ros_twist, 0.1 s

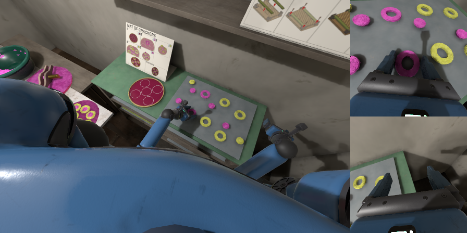R 442 -460 159, 73 -34 -59, -43 -91 0, 94. L 484 -1 31, 56 -58 -59, -72 -69 0, 68. Camera 89 15 772, 41 11 -91, 25 -97 0

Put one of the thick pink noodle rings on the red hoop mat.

right_twist: {linear: {x: 0.000, y: 0.000, z: 0.000}, angular: {x: 0.00, y: 0.00, z: 0.00}}
right_gripper: {position: 0.094}
left_twist: {linear: {x: 0.001, y: 0.000, z: 0.043}, angular: {x: 0.00, y: 0.00, z: 0.00}}
left_gripper: {position: 0.068}
